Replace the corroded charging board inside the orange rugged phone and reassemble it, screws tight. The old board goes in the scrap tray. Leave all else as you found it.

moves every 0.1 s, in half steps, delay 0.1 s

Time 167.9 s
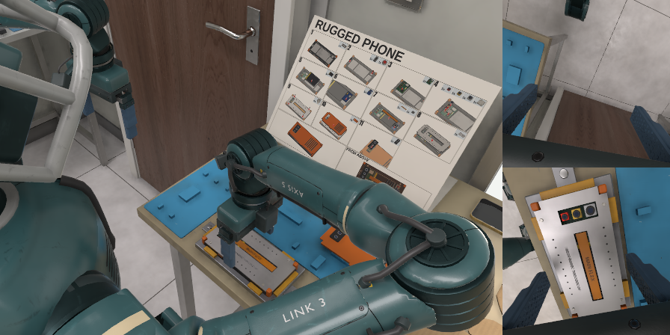C542 R505654365500600500569500573090e545580305 L436625416500600500417500556110e365580434

R500524500
R500524500
R500514500
hold
hold
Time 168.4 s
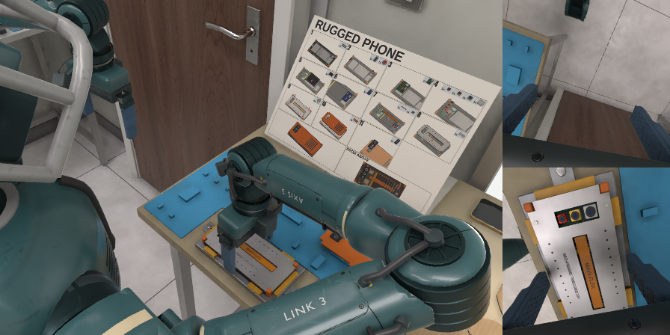C542 R505658365500600500569500573090e546582306 L436625416500600500417500556110e365580434

R500500500500500500496
hold
R500500500500500500496
hold
R500500500500500500496
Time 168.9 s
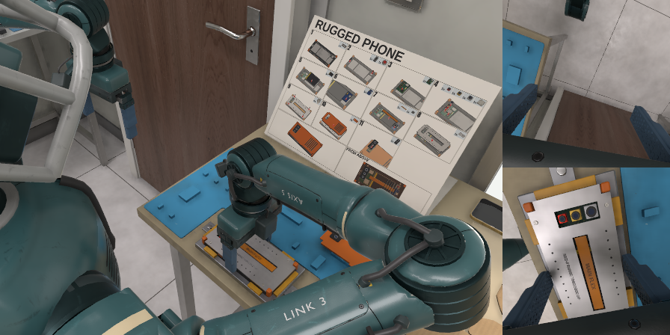C542 R504658365500600500569500573082e546582306 L436625416500600500417500556110e365580434

hold
R500500500500500500496
hold
hold
R500496500
R500494500
R500492500
R500488500
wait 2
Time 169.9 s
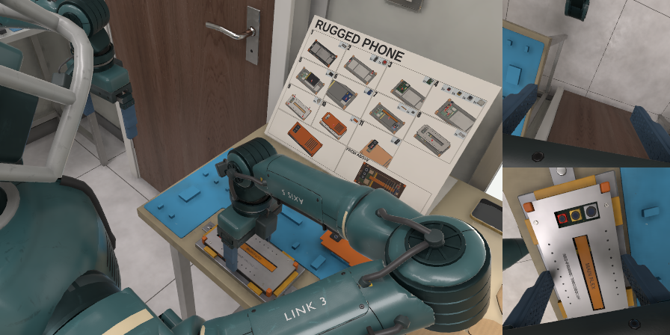C542 R505657365500600500569500573080e546582305 L436625416500600500417500556110e365580434

hold
hold
R500500500
R500492500
R500480500
R509476516e494486502
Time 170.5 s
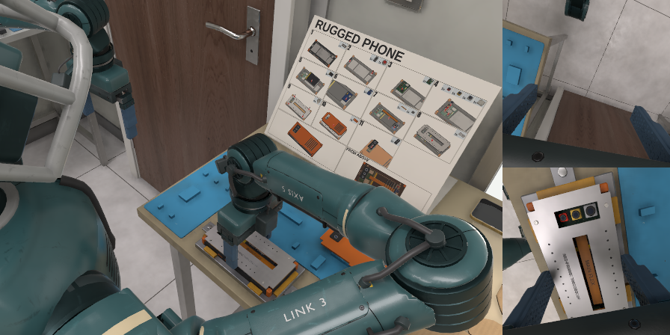C542 R505656365500600500569500573079e546581305 L436625416500600500417500556110e365580434

R525486544e493494520
R537496567e492506536
R542500578e490512544
R546500583e487512549
R546500583e485514551
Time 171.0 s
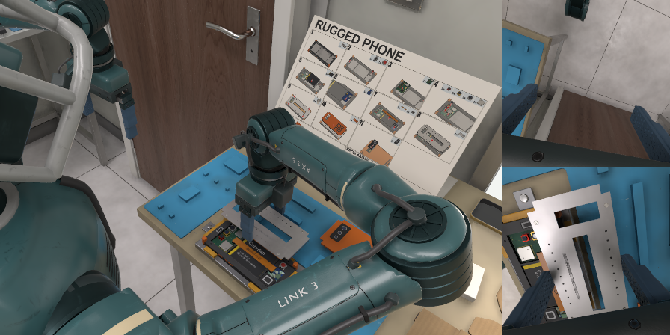C542 R513653379500600499569501573079e544581311 L436625416500600500417500556110e365580434

R543502575e484516546
R537504567e483516545
R529512553e486518538
R523526542e488520531
R516534525
